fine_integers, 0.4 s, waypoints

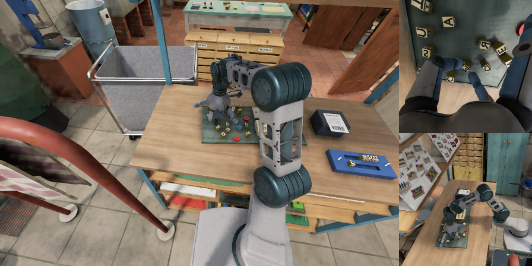R 579 175 51, 0 0 -100, -89 45 0, 24, tips 0 -22 158, 124 0 138, 0 21 157, -124 0 138. Base. Camera 14 174 651, 60 9 -79, 15 -99 0
57879,17522,5096,16495,-26721,-17,2395,0,-2153,15772,12445,0,13758,0,2141,15745,-12429,0,13775,0,0,0

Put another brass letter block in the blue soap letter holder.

57884,17530,4285,16501,-26724,-18,2373,0,-2088,15770,12488,0,13715,0,2102,15741,-12471,0,13733,0,1,-2
